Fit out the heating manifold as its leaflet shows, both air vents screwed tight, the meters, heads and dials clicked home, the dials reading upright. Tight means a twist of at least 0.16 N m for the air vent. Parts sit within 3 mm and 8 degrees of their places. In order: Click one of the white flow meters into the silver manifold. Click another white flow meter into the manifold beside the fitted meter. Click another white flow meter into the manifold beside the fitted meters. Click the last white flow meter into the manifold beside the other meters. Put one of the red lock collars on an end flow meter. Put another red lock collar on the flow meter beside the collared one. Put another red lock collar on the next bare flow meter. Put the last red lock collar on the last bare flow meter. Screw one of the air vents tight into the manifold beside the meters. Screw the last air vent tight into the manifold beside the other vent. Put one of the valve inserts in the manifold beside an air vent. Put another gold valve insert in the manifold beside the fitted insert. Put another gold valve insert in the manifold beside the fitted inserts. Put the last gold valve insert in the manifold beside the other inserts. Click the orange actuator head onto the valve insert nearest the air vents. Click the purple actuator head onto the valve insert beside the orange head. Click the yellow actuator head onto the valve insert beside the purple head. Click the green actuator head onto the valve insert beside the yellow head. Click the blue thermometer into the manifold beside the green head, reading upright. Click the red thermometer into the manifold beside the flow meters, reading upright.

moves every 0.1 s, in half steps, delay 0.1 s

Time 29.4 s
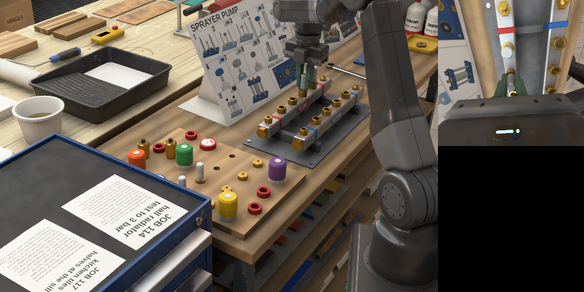C532 R560687634500600500582500442015e577589552

R503494499
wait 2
R502498501500500500514
R502500501
hold
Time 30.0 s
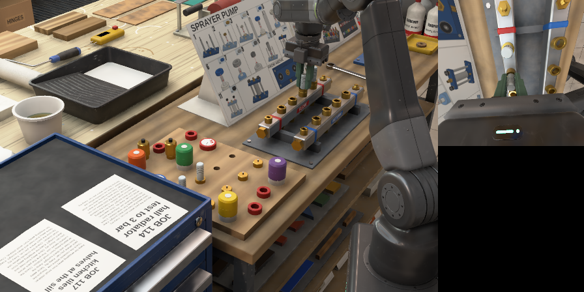C532 R560687634500600500582500442015e577589551

hold
hold
R500498496
hold
